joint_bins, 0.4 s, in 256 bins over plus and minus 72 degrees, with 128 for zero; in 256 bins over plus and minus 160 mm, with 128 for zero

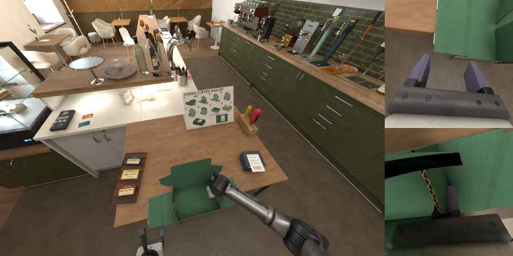R joints 27 28 -57 96 37 -88 42, 426 -146 920, 0 0 -100, 16 -99 0, 2. L joints -10 37 -56 125 -30 -76 74, 269 170 943, 66 10 -74, 11 -99 -3, 66. Torso joints 568. Base. Head -4 49. Camera 238 -6 1715, 66 -5 -75, -7 -100 0

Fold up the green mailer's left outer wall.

128 128 128 128 128 128 128 0 124 119 125 97 85 145 162 179 128 128 128 128 128 128
